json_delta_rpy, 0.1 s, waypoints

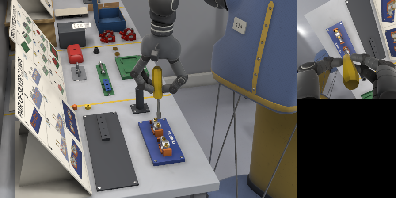R 550 20 162, 4 -4 -100, 59 -81 6, 18, tips 0 -20 158, 15 20 160, -15 20 160. Base. Camera 1287 977 813, -52 -70 -49, -80 60 -2

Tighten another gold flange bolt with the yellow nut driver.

{"arm": {"position": {"x": 0.0, "y": -0.6, "z": 0.9}, "rotation": {"roll": 0.1, "pitch": 0.0, "yaw": 25.8}, "grip": 0.02, "thumb": {"thumb_x": 0.0, "thumb_y": 3.7, "thumb_z": -1.6}, "index": {"index_x": 0.0, "index_y": -3.6, "index_z": -1.4}, "middle": {"middle_x": 0.0, "middle_y": -3.7, "middle_z": -1.3}}}
